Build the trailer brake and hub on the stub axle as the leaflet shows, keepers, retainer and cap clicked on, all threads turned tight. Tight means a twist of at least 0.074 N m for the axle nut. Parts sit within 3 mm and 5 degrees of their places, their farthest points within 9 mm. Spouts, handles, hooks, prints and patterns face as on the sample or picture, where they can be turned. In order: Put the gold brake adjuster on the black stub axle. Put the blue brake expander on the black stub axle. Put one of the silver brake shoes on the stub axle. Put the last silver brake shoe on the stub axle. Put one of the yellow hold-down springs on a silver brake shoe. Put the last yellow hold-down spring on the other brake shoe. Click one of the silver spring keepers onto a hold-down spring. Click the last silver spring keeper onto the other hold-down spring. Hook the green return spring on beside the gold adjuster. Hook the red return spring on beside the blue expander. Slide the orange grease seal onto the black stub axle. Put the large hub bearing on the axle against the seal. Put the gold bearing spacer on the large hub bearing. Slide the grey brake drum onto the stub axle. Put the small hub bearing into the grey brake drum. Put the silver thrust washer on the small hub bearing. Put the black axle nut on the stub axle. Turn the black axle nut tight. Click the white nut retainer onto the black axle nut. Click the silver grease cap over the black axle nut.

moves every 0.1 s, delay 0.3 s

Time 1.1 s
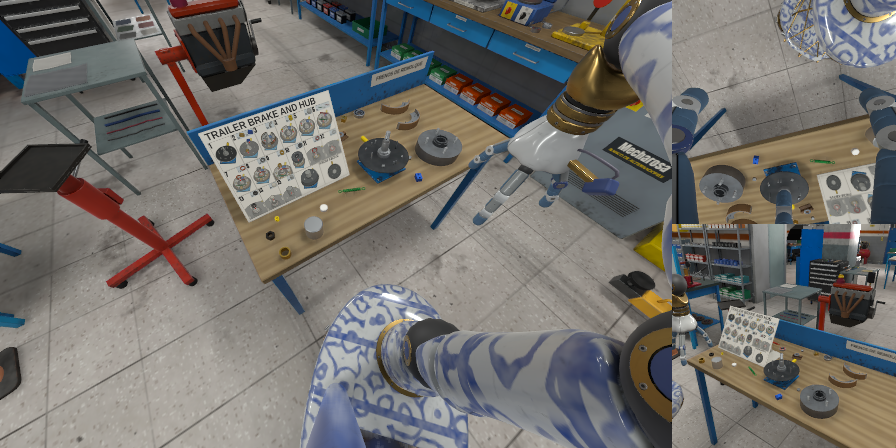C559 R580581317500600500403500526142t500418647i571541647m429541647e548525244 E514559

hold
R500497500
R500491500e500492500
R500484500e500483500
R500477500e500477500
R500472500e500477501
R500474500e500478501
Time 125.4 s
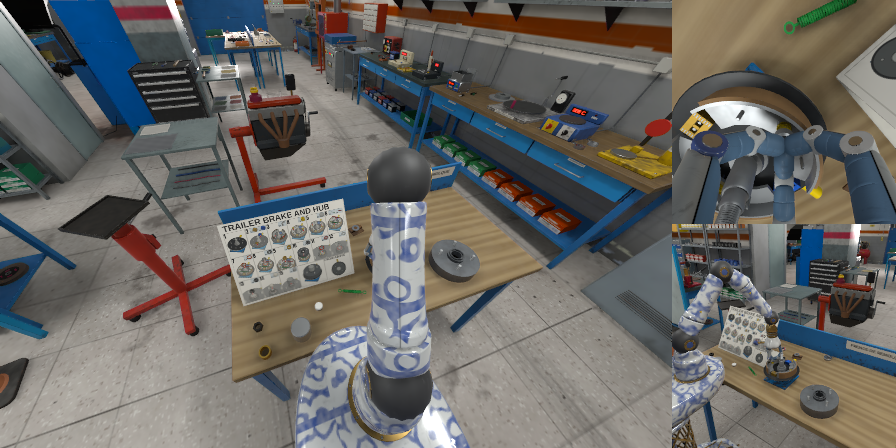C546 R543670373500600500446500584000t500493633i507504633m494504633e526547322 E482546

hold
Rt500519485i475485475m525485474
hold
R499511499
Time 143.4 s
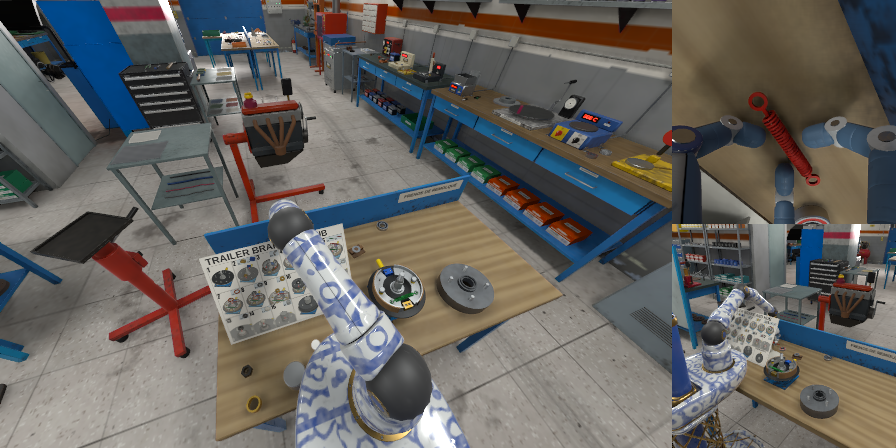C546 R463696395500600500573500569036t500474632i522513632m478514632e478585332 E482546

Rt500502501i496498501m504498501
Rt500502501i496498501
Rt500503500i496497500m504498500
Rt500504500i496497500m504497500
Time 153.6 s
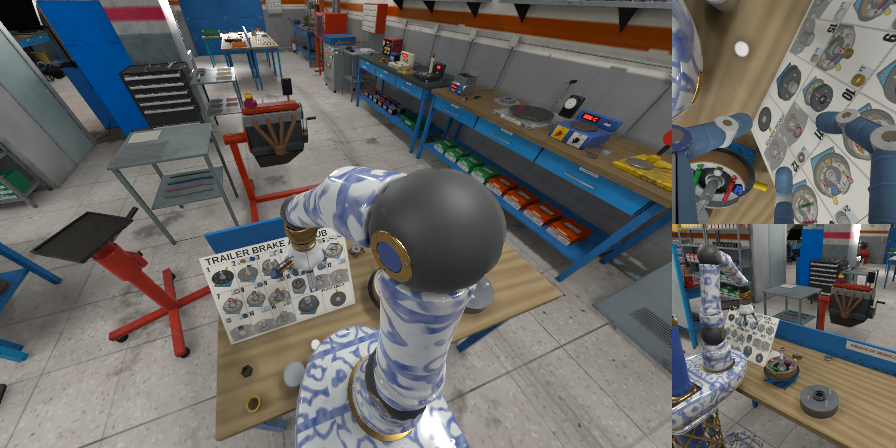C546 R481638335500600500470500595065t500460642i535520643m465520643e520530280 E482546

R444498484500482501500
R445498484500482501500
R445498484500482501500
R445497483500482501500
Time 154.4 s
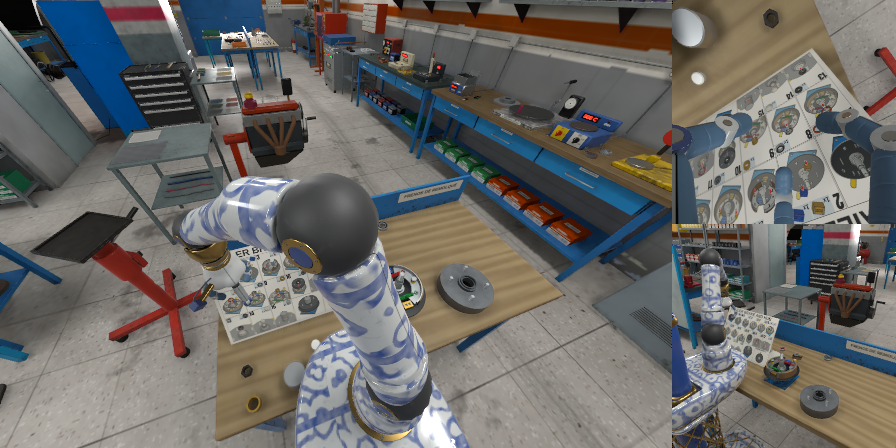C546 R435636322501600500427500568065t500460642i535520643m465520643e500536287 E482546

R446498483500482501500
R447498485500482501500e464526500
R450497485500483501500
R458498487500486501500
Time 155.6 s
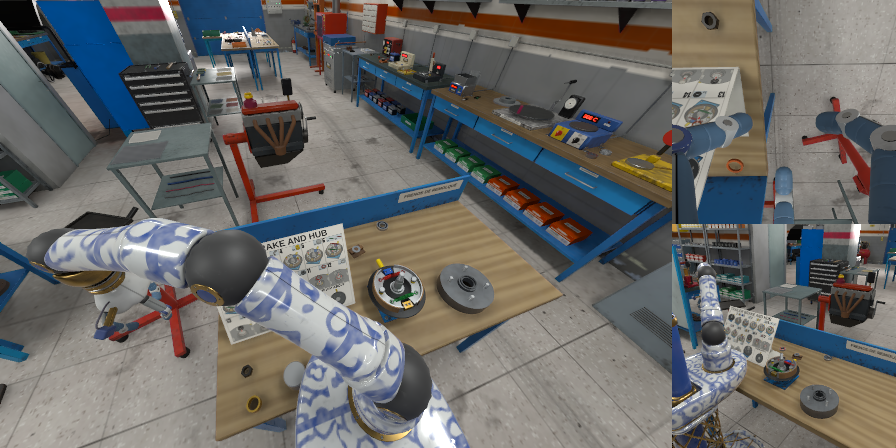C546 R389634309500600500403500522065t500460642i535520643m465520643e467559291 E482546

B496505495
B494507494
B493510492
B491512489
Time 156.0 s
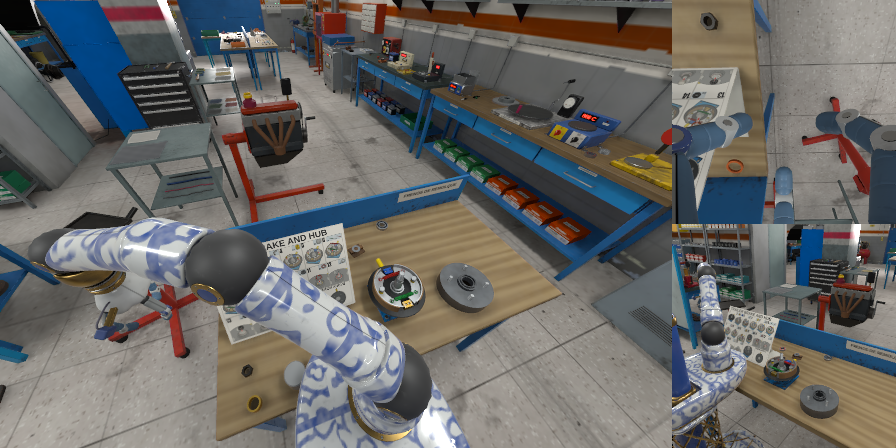C546 R389634309500600500403500522065t500460642i535520643m465520643e467559291 E482546

B490514487
B488516486
B487518484
B485520482
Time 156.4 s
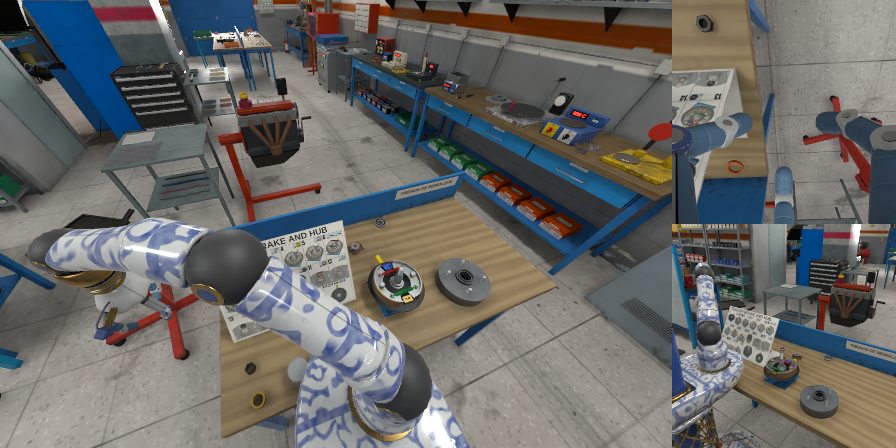C546 R390634309500600500403500522065t500460642i535520643m465520643e468559291 E482546

B484522481
B483523480
B482525478
B480527476
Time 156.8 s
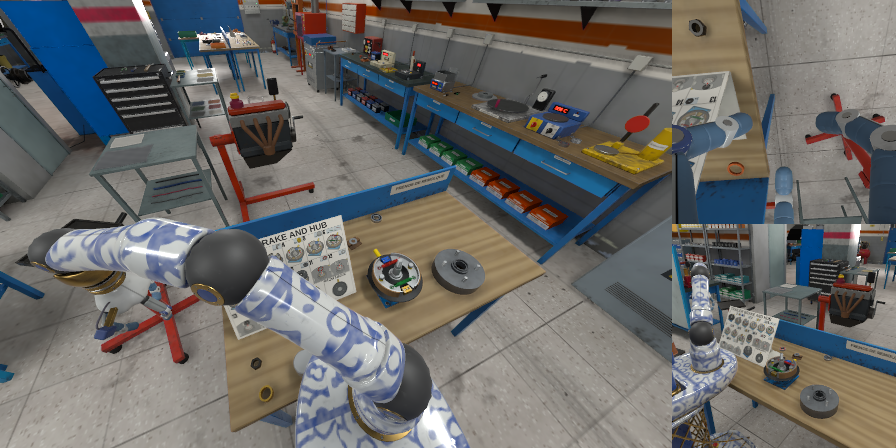C546 R389634309500600500403500522065t500460642i535520643m465520643e468559292 E482546

B479528475
B478530474
B478531472
B477532471
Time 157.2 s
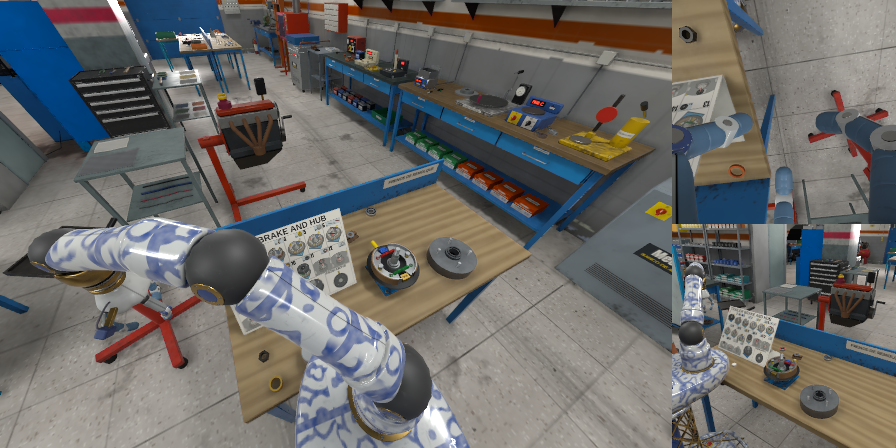C546 R389634309500600500403500522065t500460642i535520643m465520643e468559292 E482546

B476533471
B475534470
B475535469
B474536469
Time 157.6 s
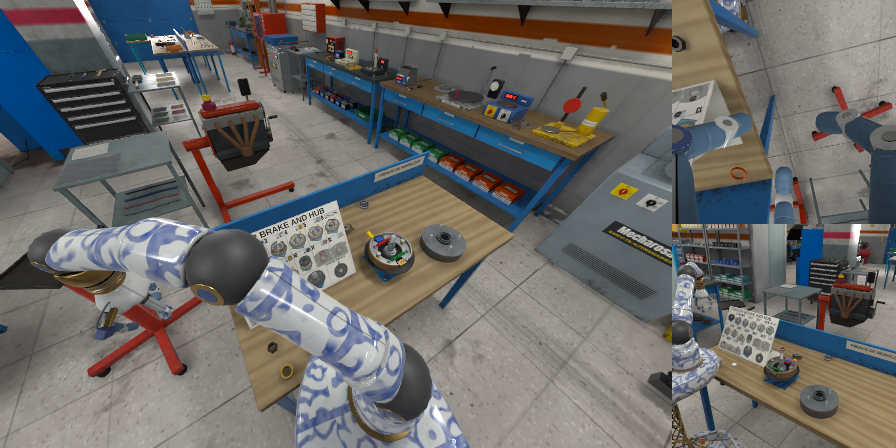C546 R389634309500600500403500522065t500460642i535520643m465520643e468559292 E482546

B474536468
B474536468
B474536468
B473537468
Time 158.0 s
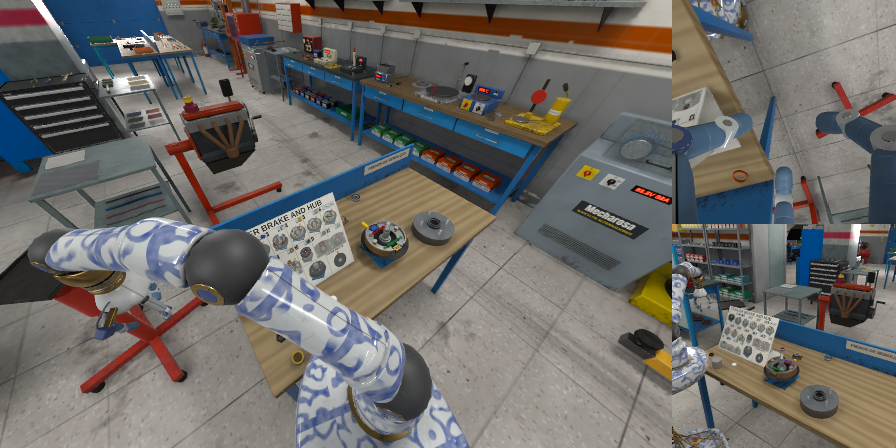C546 R389634309500600500403500522065t500460642i535520643m465520643e468559292 E482546

B473537467
B474537468
B474536468
B474536469
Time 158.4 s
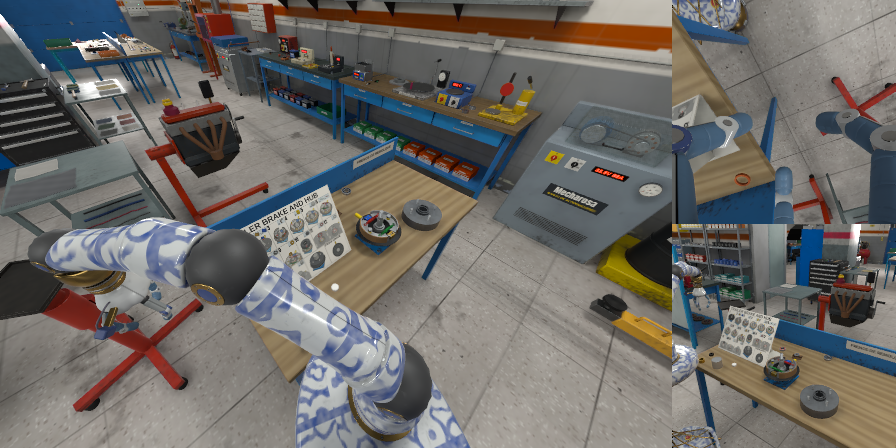C546 R389634309500600500403500522065t500460642i535520643m465520643e468559292 E482546

B475535469
B475534470
B476533470
B476532471
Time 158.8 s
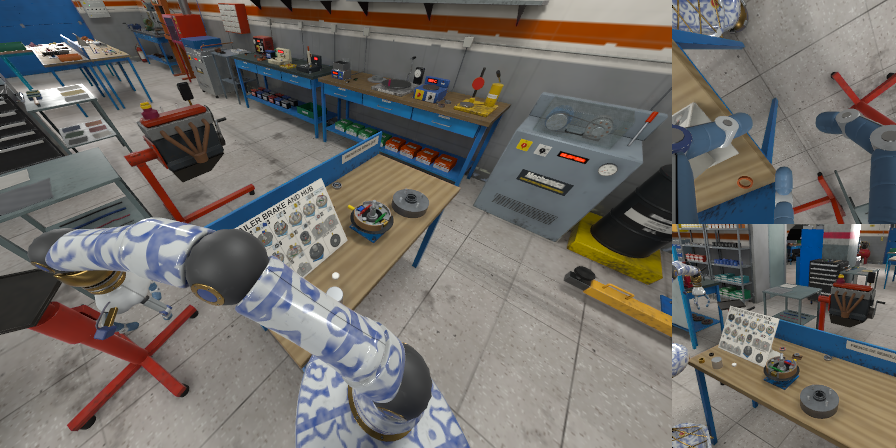C546 R389634309500600500403500522065t500460642i535520643m465520643e468559292 E482546

B478531472
B478530474
B479529475
B480527476
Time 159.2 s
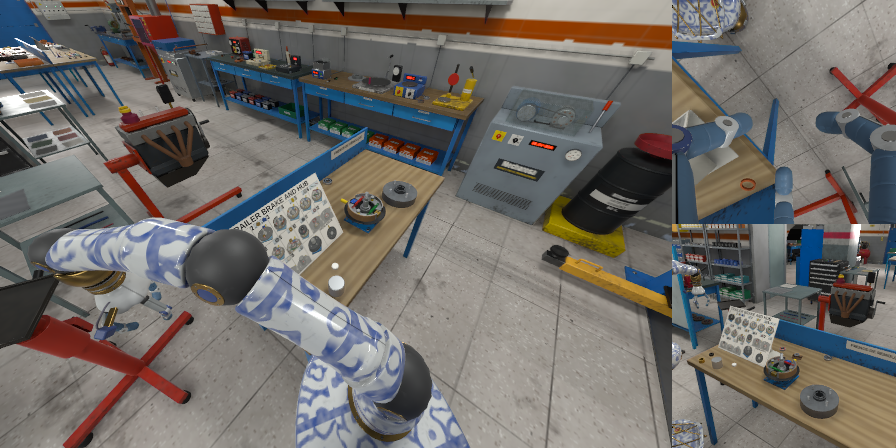C546 R389634309500600500403500522065t500460642i535520643m465520643e468559292 E482546

B482526477
B483524479
B483522480
B484520482
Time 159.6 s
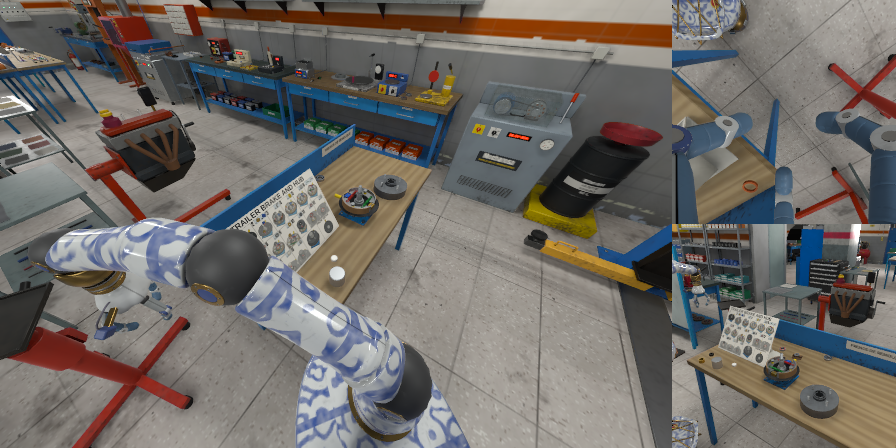C546 R389634309500600500403500522065t500460642i535520643m465520643e468559292 E482546

B486518484
B488516486
B490514487
B491513489
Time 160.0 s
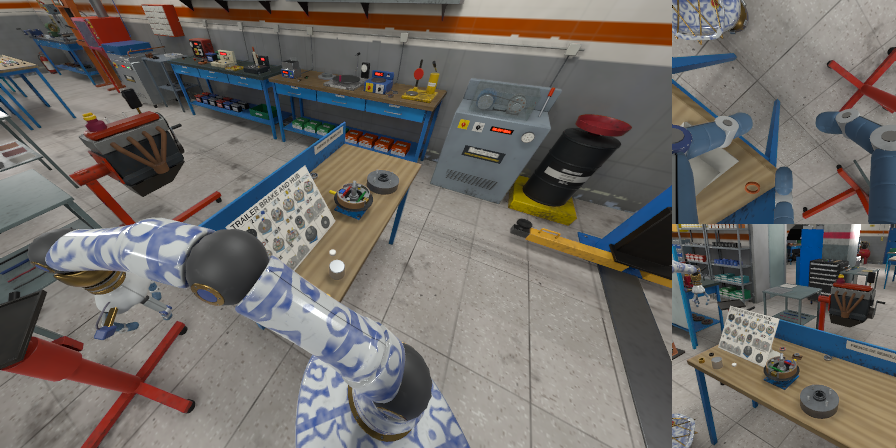C546 R389634309500600500403500522065t500460642i535520643m465520643e468559292 E482546

B493511491
B494508493
B496505495
B497503497
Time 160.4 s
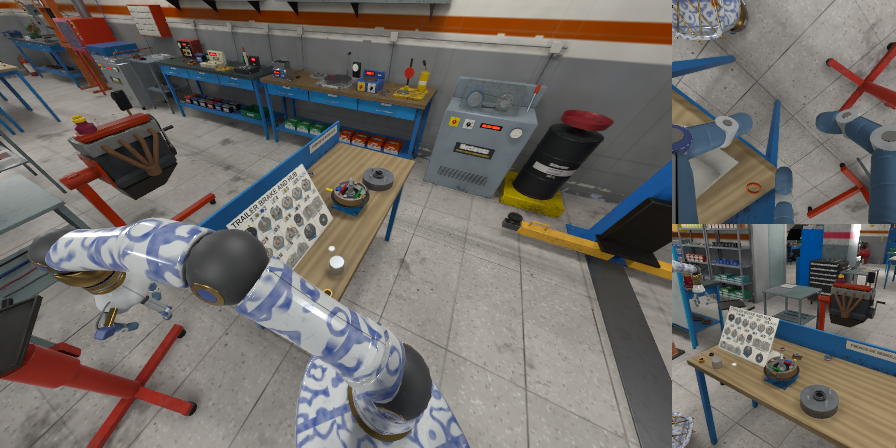C546 R389634309500600500403500522065t500460642i535520643m465520643e468559291 E482546

B499502498
B500504495
B501508489
B501515481
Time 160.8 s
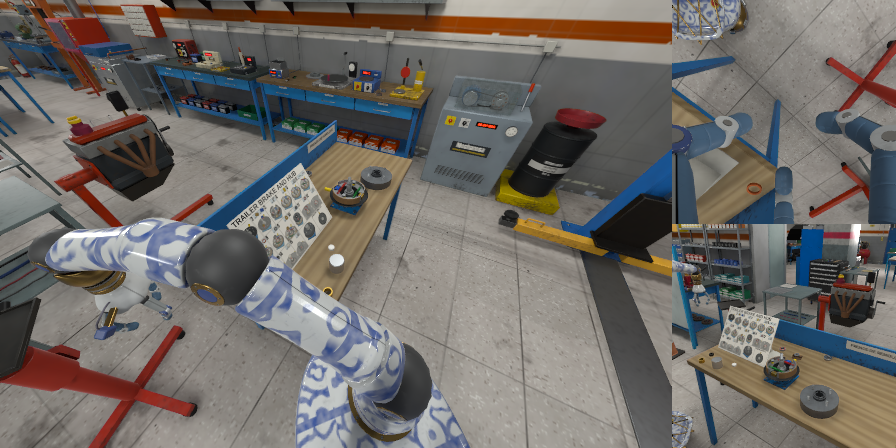C546 R389634309500600500403500522065t500460642i535520643m465520643e467559291 E482546

B501521473
B501526465
B502531459
B503535453
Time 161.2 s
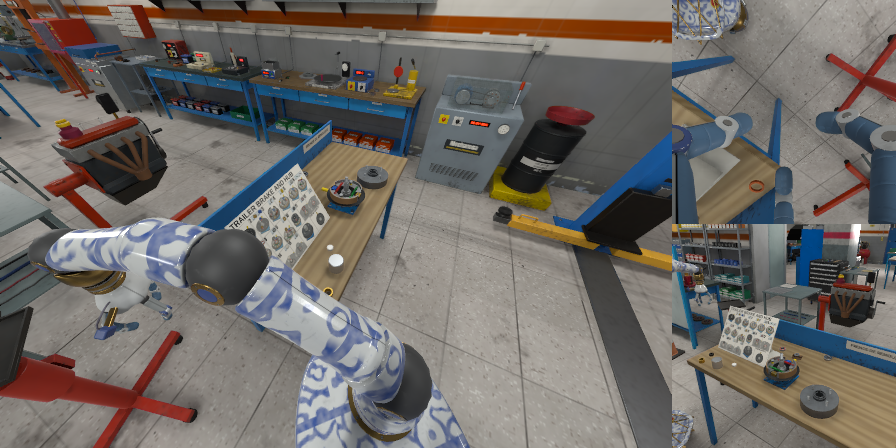C546 R389634309500600500403500522065t500460642i535520643m465520643e468559291 E482546

B504540447
B505543443
B505546439
B505547437
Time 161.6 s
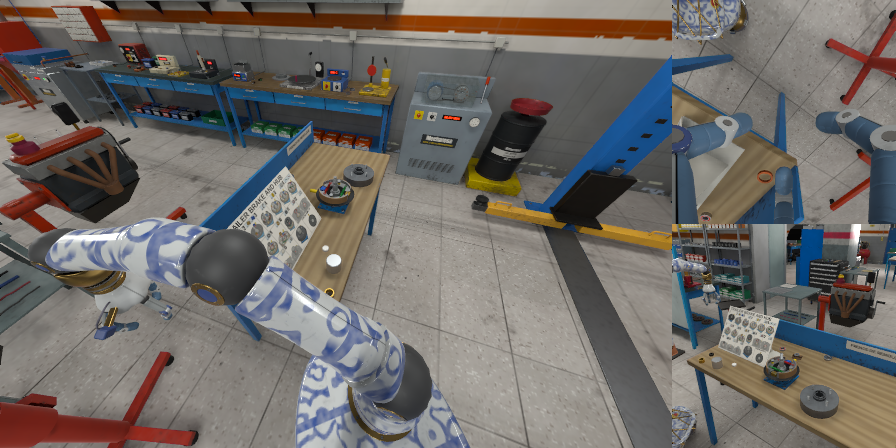C546 R389634309500600500403500522065t500460642i535520643m465520643e469559290 E482546

B505549435
B505550434
B505549434
B505548436
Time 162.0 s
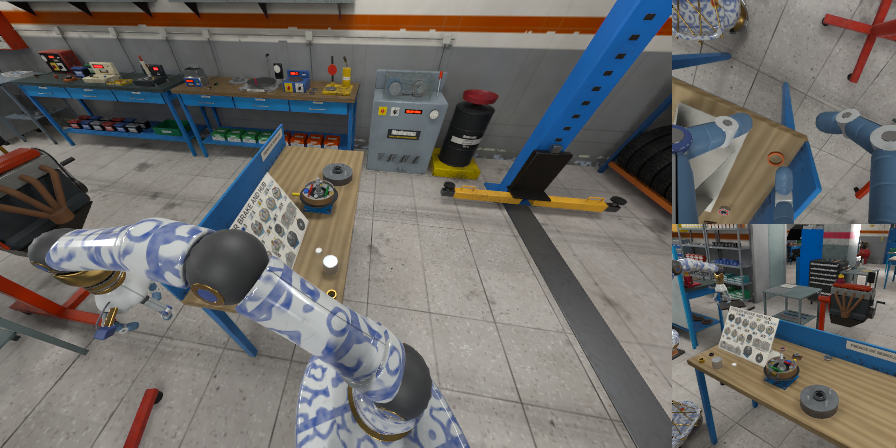C546 R389634309500600500403500522065t500460642i535520643m465520643e469559290 E482546

B505547438
B504545441
B504541445
B503537450
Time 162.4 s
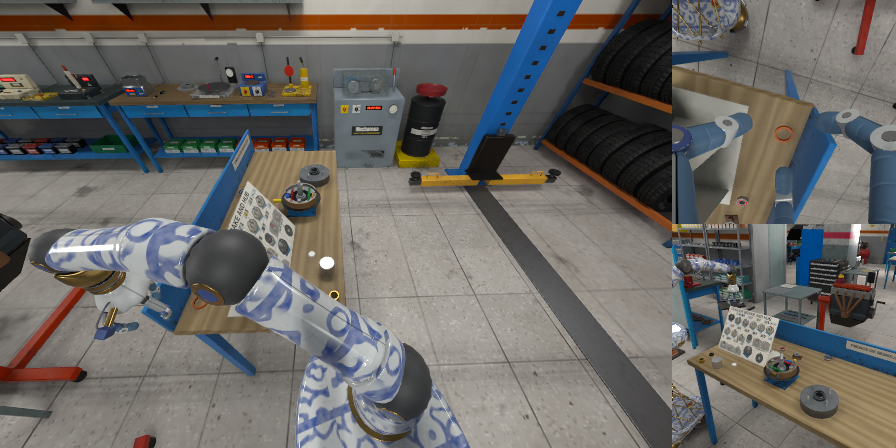C546 R389634309500600500403500522065t500460642i535520643m465520643e469559290 E482546

B503533455
B502529462
B502524469
B501518477
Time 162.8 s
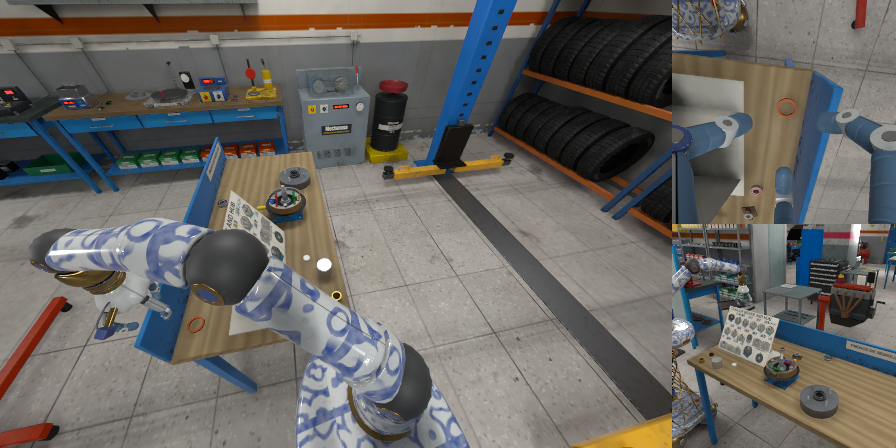C546 R389634309500600500403500522065t500460642i535520643m465520643e469559290 E482546

B501512484
B500506492
hold
hold
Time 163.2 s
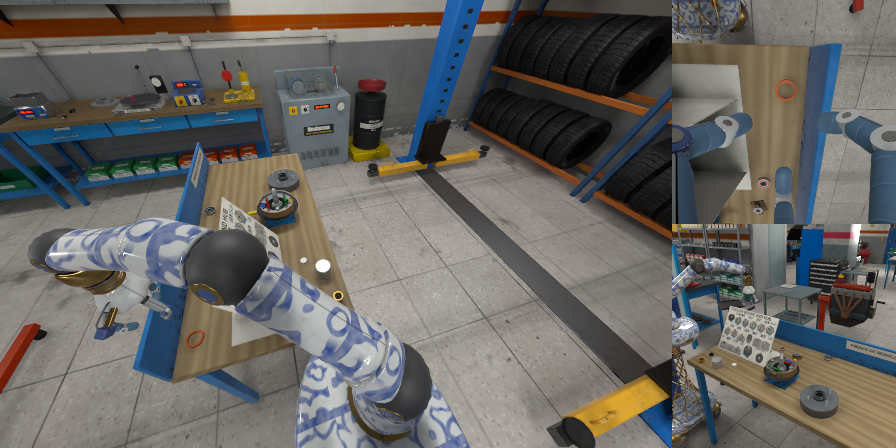C546 R390634309500600500403500522065t500460642i535520643m465520643e468559291 E482546

hold
hold
E505500
E524500
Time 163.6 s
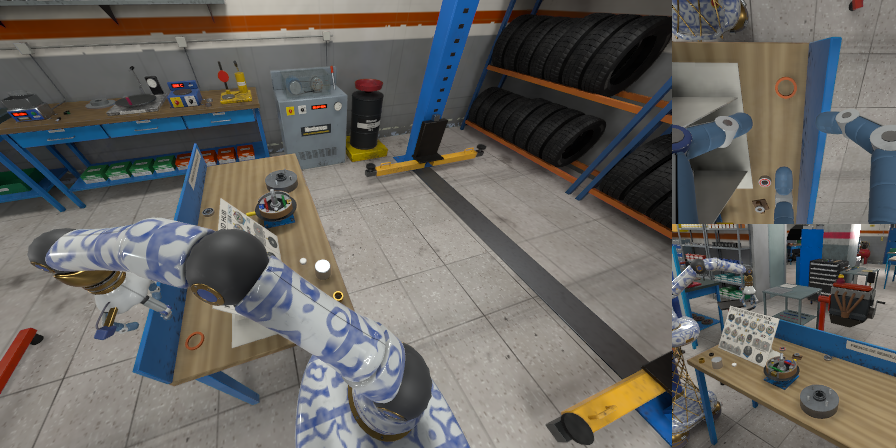C546 R389634309500600500403500522065t500460642i535520643m465520643e467559291 E482546

E555500
E583500
E595500
E584500
E555500
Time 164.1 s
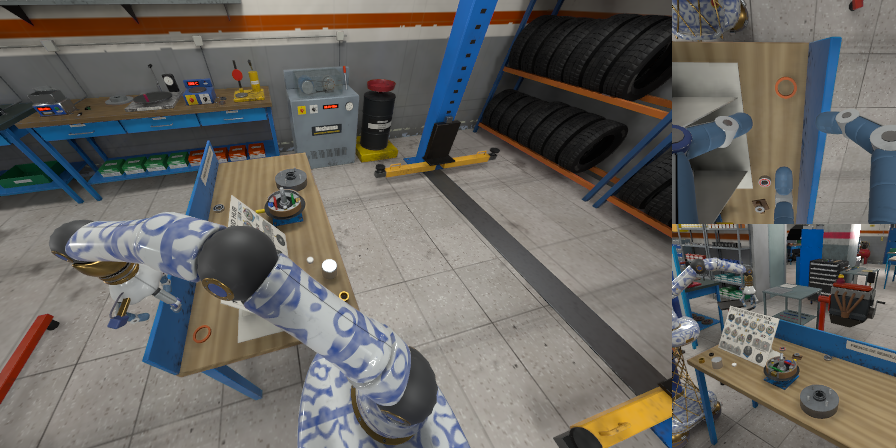C546 R396634317500600500405500530065t500460642i535520643m465520643e472559293 E487546

hold
hold
hold
hold
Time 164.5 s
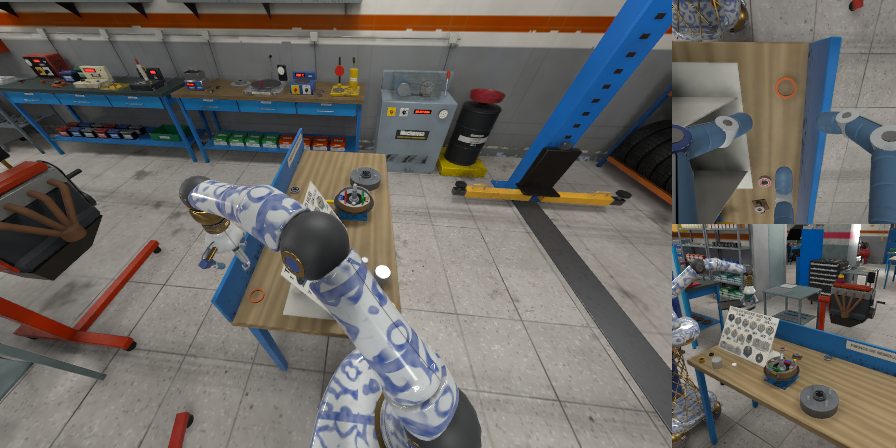C546 R433634348500600500421500561065t500460642i535520643m465520643e496559300 E507546

hold
hold
R502512499500496500500
R503525497500491500500
R505537497500486500500
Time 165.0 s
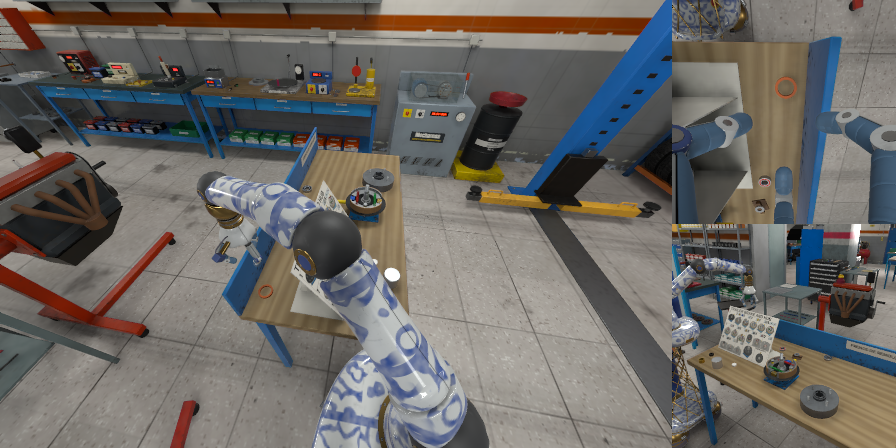C546 R437634351500600500423500564065t500460642i535520643m465520643e499559300 E509546

R505543497500483500500
R505548498500482500500
R503548499500482500500
R501547504500482500500
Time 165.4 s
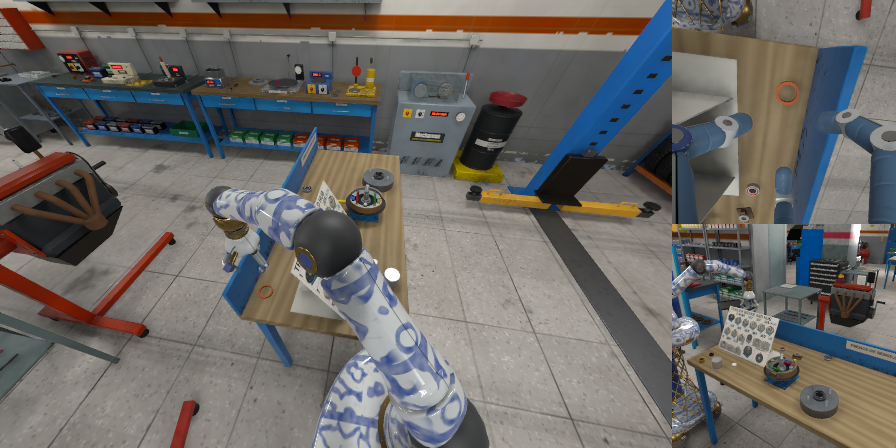C546 R439645350500600500415500552065t500460642i535520643m465520643e499560301 E509546

R499544508500484500500
R498537509500488500500
R498528506501492501500
R499515503501496501500
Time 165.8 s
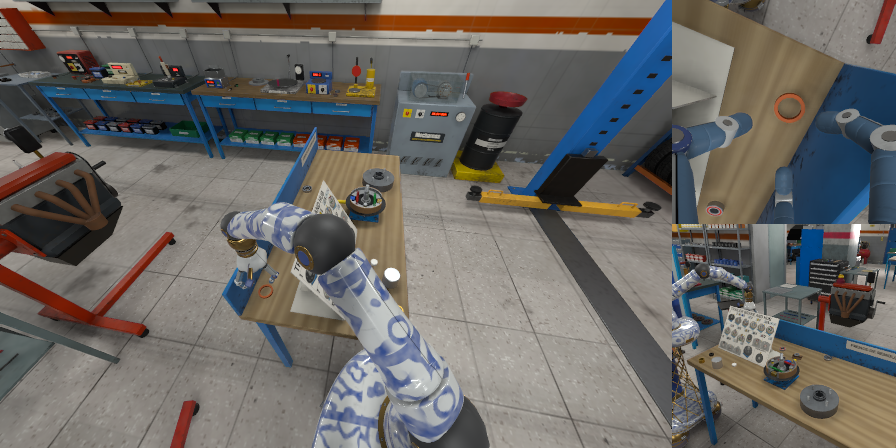C546 R439665351500600499404500528065t500460642i535520643m465520643e497566306 E509546

R500505501
hold
hold
R501511500
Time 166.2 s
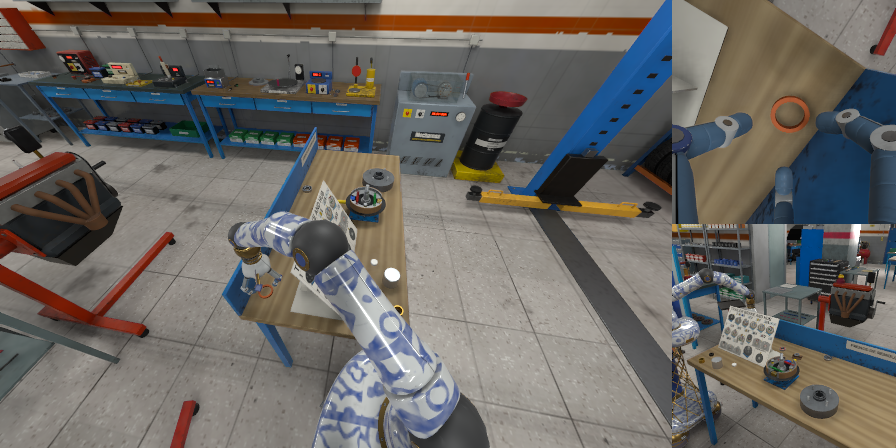C546 R439675353500600500402500518065t500460642i535520643m465520643e495574310 E509546

R501522500
R501527500
R501524500
R501515500
hold
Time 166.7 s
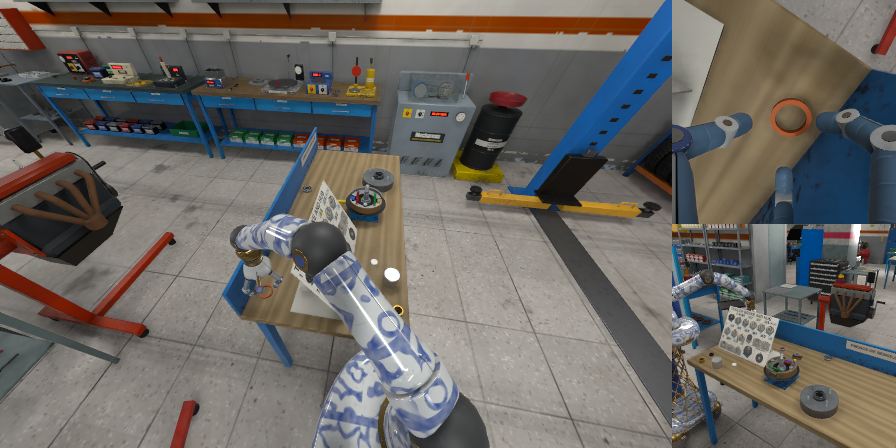C546 R439680353500600500402500519065t500460642i535520643m465520643e494576311 E509546

hold
hold
R495506501
R490512502
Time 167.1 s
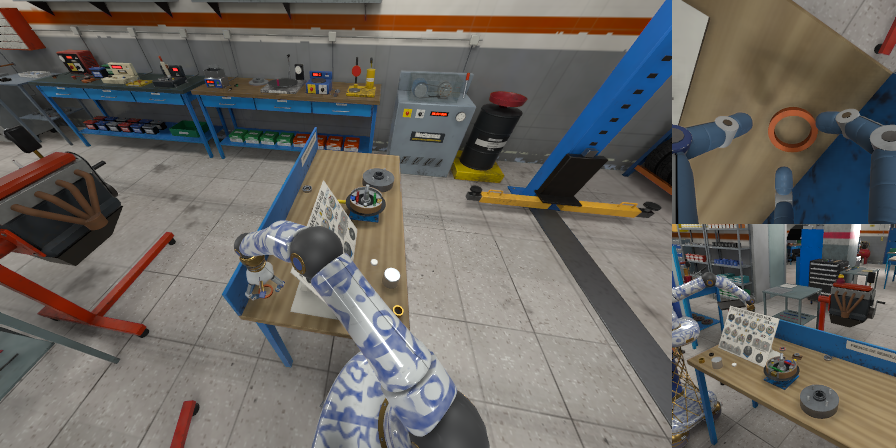C546 R439686353500600500402500519065t500460642i535520643m465520643e493580312 E509546

R491516502
R496515501
R500510500
R500505500t500502498i498499497m502499497
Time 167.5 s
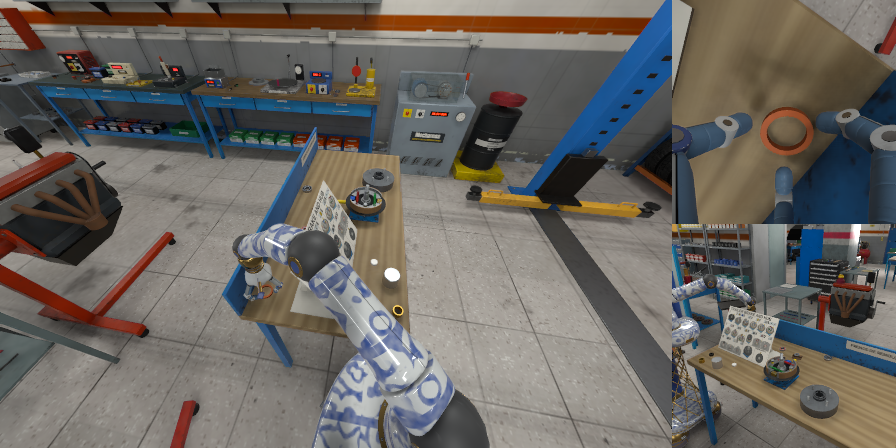C546 R436690354500600500402500519065t500460642i535520643m465520643e492583312 E509546

R500505500t500506493i495498494m504498494
R500506500
Ri496498494m504498494
R501502500i496498495m504498495
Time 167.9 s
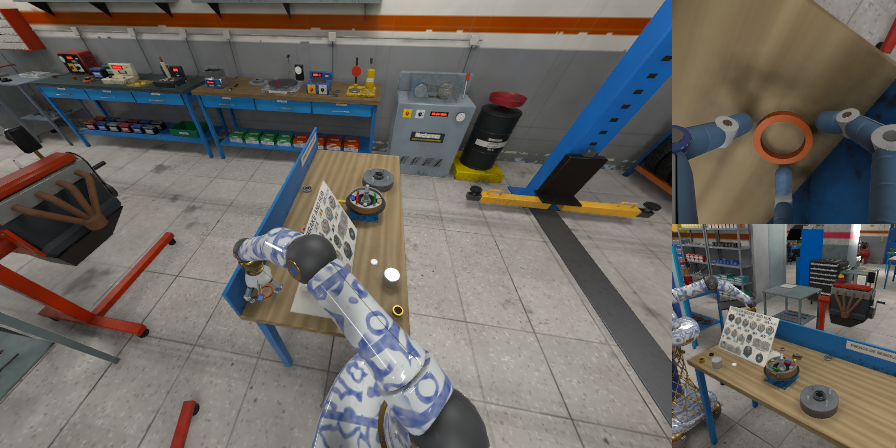C546 R436693354499600500402499519063t500460641i535520641m465520642e490586313 E509546

Ri496498496m505498496
Ri499500500m501500500
Rt500500503i497499500m503499500
Rt500503503i494497499m506497499
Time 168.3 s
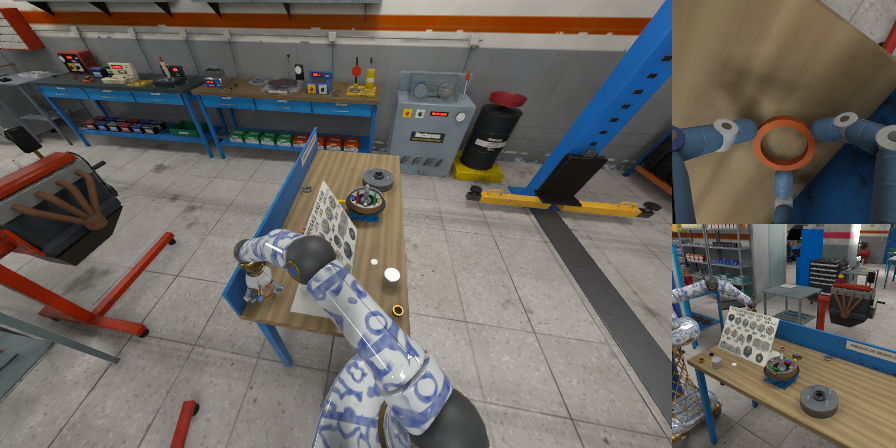C546 R436694354500600500402500519052t500466635i529517634m470517635e490587313 E509546

R500497500t500504502i491495497m509495497
R500487499500501500500
R500473498t500505499
R503457496500502500500
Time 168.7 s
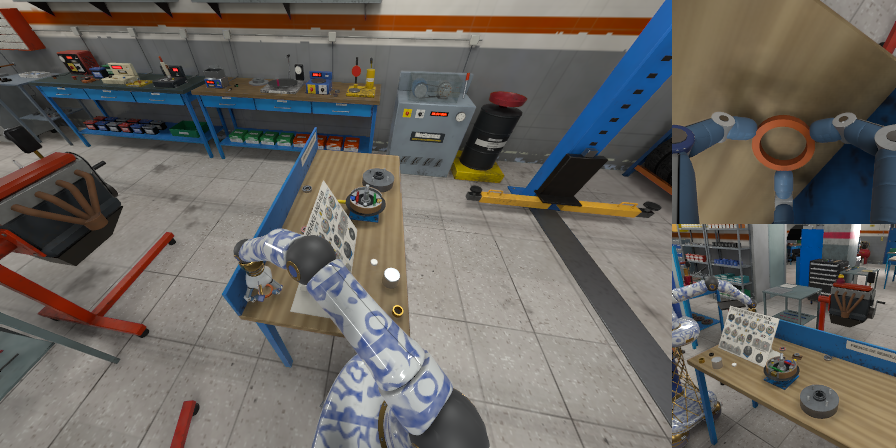C546 R436694354500600500402500519051t500465638i529516635m471516635e490587313 E509546

R506450494500504500500
R510447490500505500500
R513447485499505499500
R515449482499504499500
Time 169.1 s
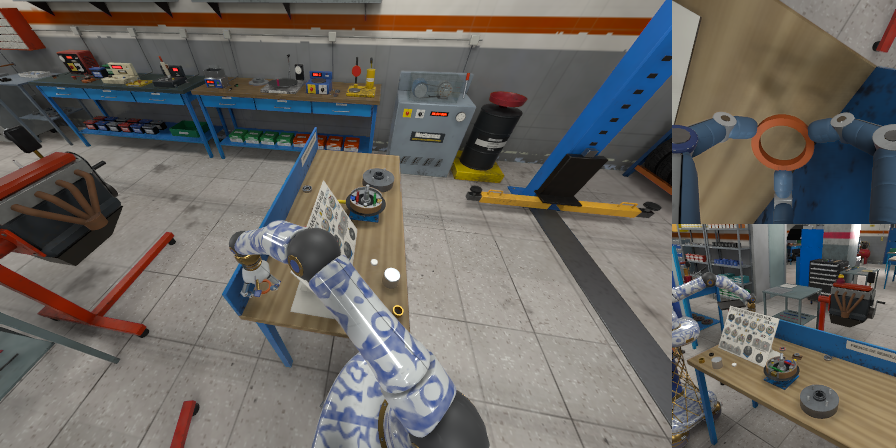C546 R437681353500600500402500521050t500466639i528515634m472515635e492580311 E509546

R516453481499504499500
R514462482499504500500
R511471486
R507484493500501499500
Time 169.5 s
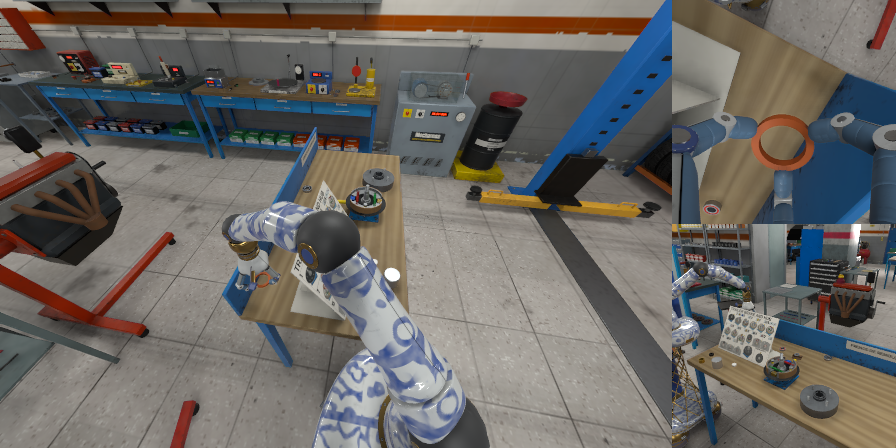C546 R442660346500600500404500527050t500466639i528515634m472515635e499563305 E509546

hold
hold
R500500500t500506498i494497498m507497498
hold
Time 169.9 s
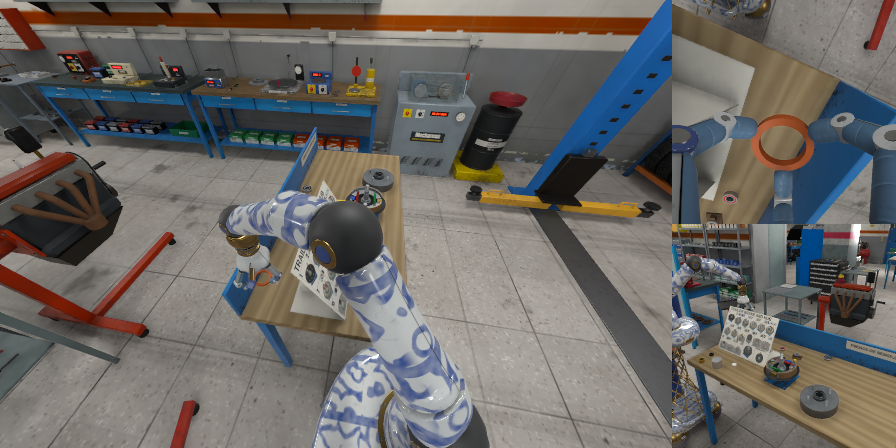C546 R446650342500600500405500531050t500466639i528515634m472515635e505553299 E509546

B500496504
B499490511
B498481519
R501499499 B497474527
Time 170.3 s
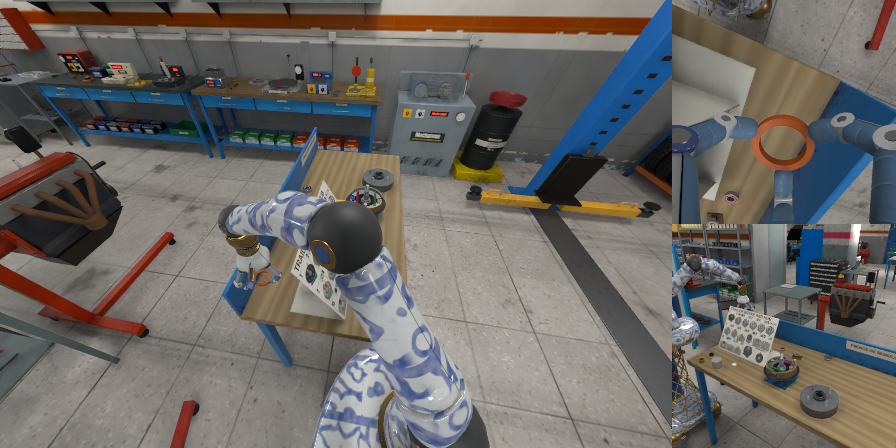C546 R446650342500600500405500531050t500466639i528515635m472516635e505553298 E509546

B496467535
B496460542
B496454548
B496449553
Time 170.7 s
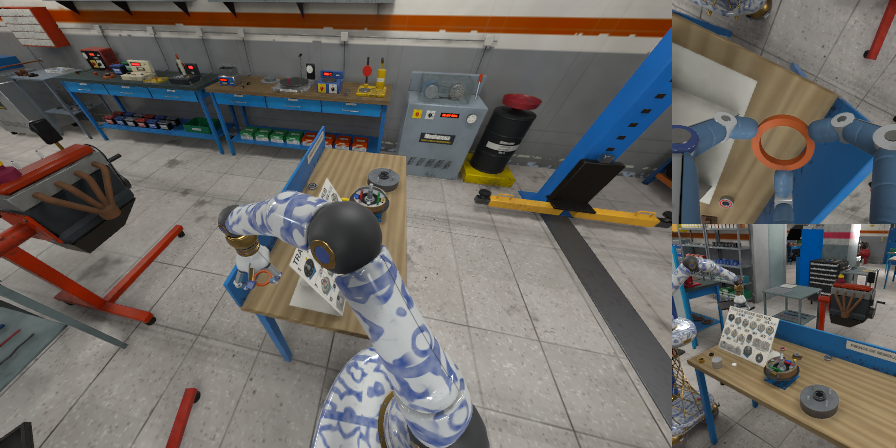C546 R446650342501600500405500531050t500466639i528516635m472516635e504553299 E509546

B495445558
B495441561
B495439564
B496437565
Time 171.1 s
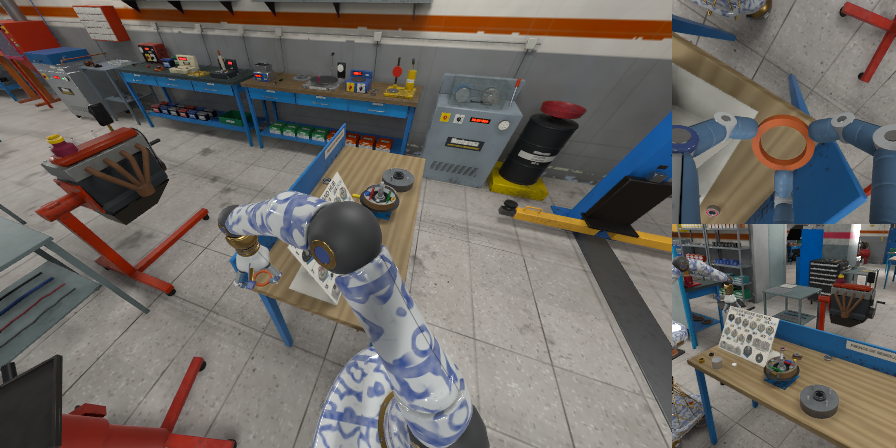C546 R446650342501600500405500531050t500466639i528516635m472516635e503553300 E509546

B496437566
B495437566
B495439564
B495441561
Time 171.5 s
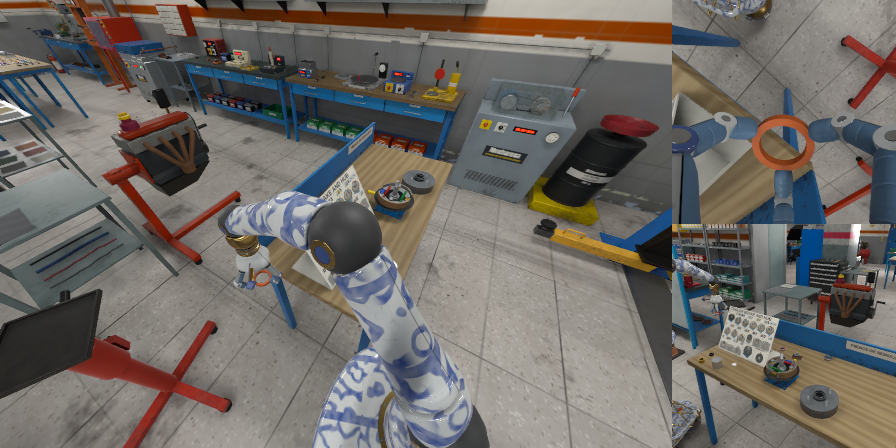C546 R446650342501600500405501531050t500466639i528516635m472516635e503553300 E509546

B496445558
Ri494498498m506497498 B496449554
B496454548
B496460541
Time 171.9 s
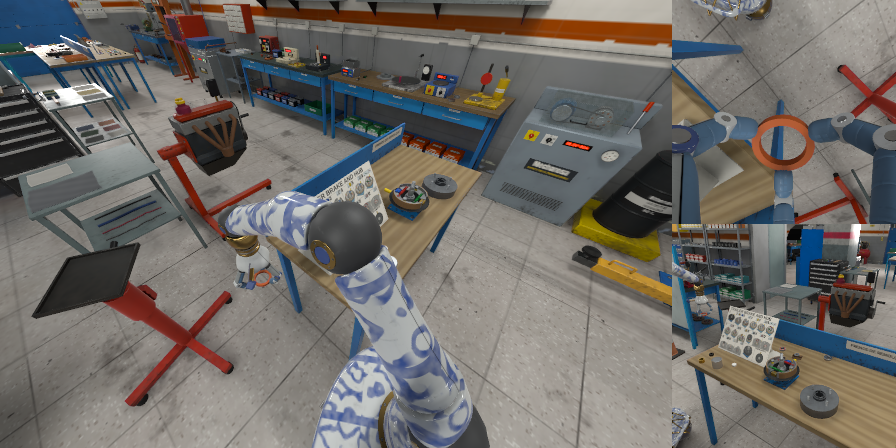C546 R446650342501600500405500531050t500466639i528516635m472516635e503553300 E509546

B497467534
B497474527
B498482520
B499489512
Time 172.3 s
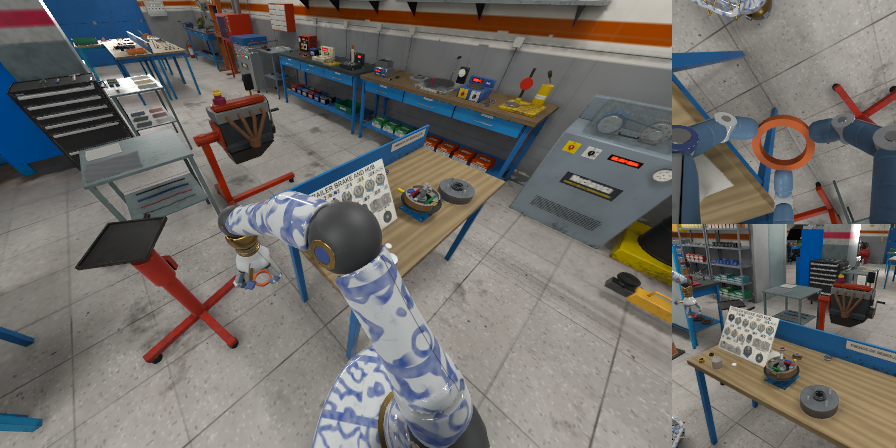C546 R446650342500600500405500531050t500466639i528516635m471516635e504553300 E509546

hold
B502496503
B506493506
B511487511
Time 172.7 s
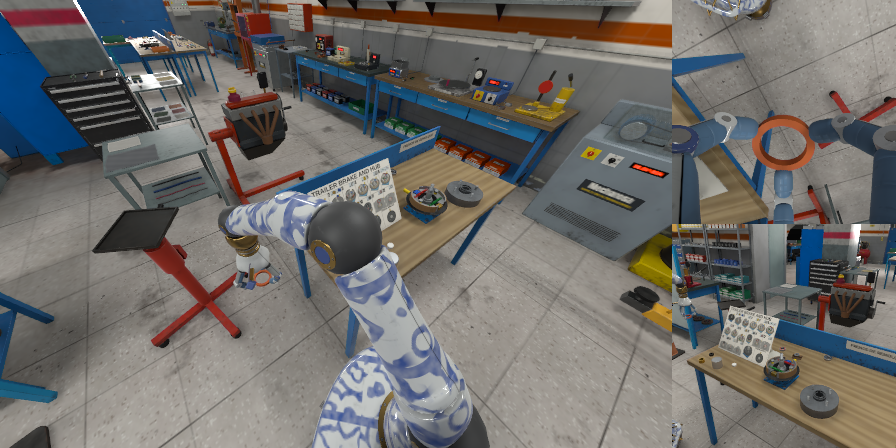C546 R446650342500600500405500531050t500466639i528516635m471516635e505553299 E509546

B516481514
B520476518
B523472522
B527469525
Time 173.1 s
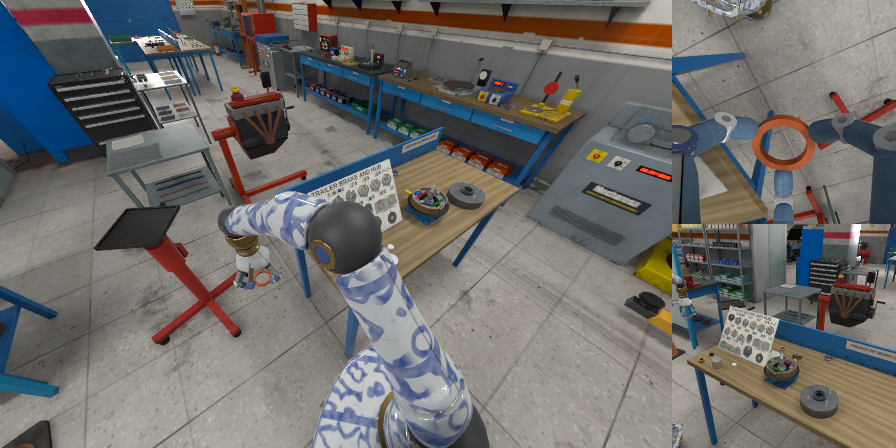C546 R446650342501600500405500531050t500466639i528516635m471516635e504553298 E509546

B531465528
B534461531
B537457534
B540454537
